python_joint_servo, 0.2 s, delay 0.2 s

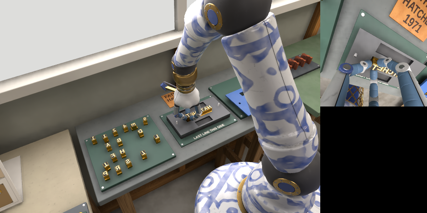R joints -7 25 -31 124 11 32 85, 411 -153 39, 1 -12 -99, -42 -90 11, 15, tips 0 -13 146, 15 9 146, -13 8 146. Torso joints 528. Base. Camera 89 346 665, 49 -53 -69, -78 -63 -6
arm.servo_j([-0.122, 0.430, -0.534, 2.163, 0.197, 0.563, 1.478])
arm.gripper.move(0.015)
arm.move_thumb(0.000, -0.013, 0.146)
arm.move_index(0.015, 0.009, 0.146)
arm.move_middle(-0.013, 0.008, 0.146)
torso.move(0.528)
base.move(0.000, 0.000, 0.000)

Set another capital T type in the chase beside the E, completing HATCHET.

arm.servo_j([-0.077, 0.499, -0.506, 2.076, 0.220, 0.672, 1.447])
arm.gripper.move(0.000)
arm.move_thumb(0.000, -0.010, 0.144)
arm.move_index(0.002, 0.005, 0.140)
arm.move_middle(0.000, 0.005, 0.140)
